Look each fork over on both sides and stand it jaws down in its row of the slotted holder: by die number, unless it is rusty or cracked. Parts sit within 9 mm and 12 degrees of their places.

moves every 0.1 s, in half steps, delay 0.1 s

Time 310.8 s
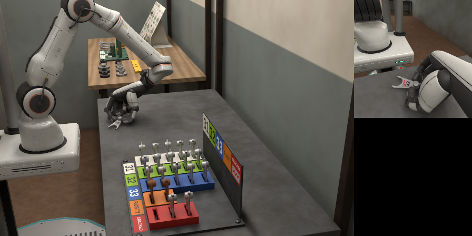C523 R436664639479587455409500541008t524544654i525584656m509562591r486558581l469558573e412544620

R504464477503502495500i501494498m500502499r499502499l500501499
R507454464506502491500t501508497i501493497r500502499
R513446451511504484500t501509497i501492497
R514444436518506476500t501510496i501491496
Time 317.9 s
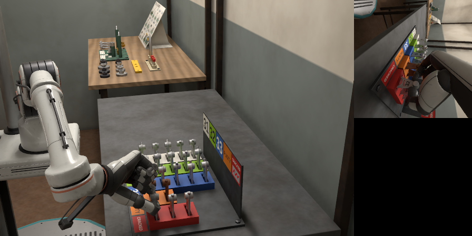C523 R483648474577562515484496599008t525544655i525584657m509564589r486561580l469560572e403581524

hold
Rt502511496i502490496
R500500502t501505498i501496498
Rt500499500i500501500
hold
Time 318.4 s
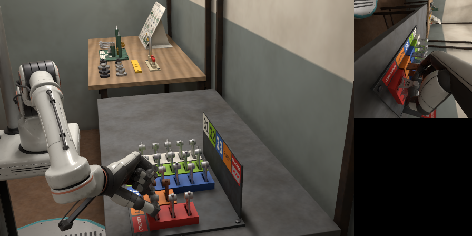C523 R483649474577562515484496599008t524544655i526584657m509564589r486561580l469560572e403581524

Rt500498500i500501500
Rt500497500i500502500
Rt500496500i499504499
R496496501t499491500i498512499m500498507r500500504l501498505
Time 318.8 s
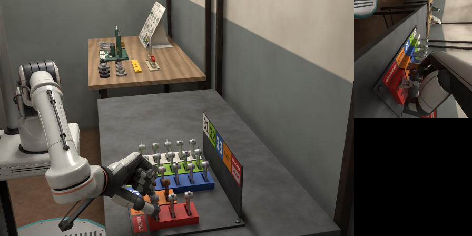C523 R483649474577562515484496599011t524542655i525586657m509564589r486561580l469560572e403581524

R490486500t498488505i498516500m500499508r500498505l500498504
R479474498t499492502i499512501m499500508r500497510l501497508
R462452495t499497500i499505501m499500508l500499505
R447432492m500499507r499500505l500500505
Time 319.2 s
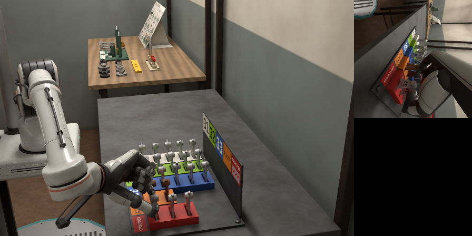C523 R481647473577562515484496599030t523531658i523601657m509563597r486559585l469557577e402579525

R447416492m500499506r500500503l500500502
R456410495502498500500r500500503l501500502
R464408495l501500502
R473418497m500500501r500499502l501500502
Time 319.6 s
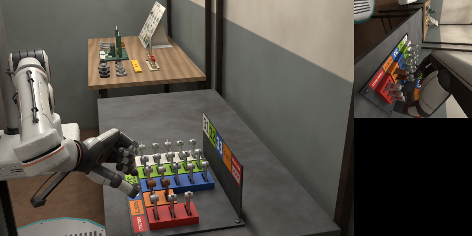C523 R470630471577562515484496599029t522531656i523602658m509562605r486558592l469556582e396573527

R482440500
R488462502t501500500l501499501
R496484503
hold
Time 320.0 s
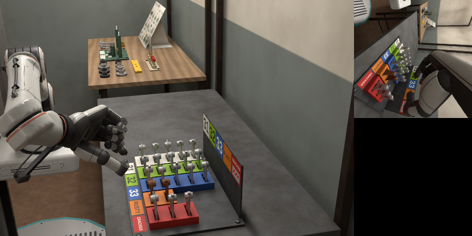C523 R465616470577562515484496599029t523531656i523602658m509562606r486557594l470556584e394571527

R501500504
hold
hold
hold
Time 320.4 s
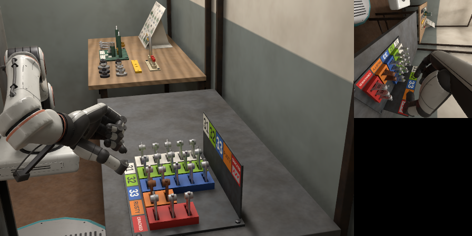C523 R465616470577562515484496599029t523531656i523602658m509562606r486557594l470556584e394571527

hold
hold
hold
hold
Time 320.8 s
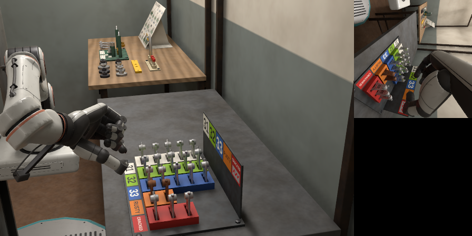C523 R465616470577562516484496599029t523531656i523602658m509562606r486557594l470556584e394571527

hold
hold
hold
hold
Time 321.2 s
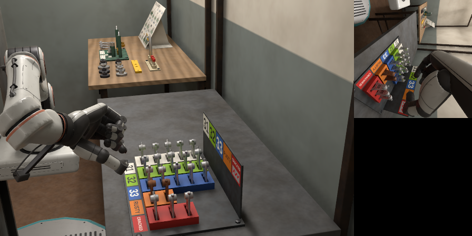C523 R465616470577562516484496599029t523531656i523602658m509562606r486557594l470556584e394571527

done
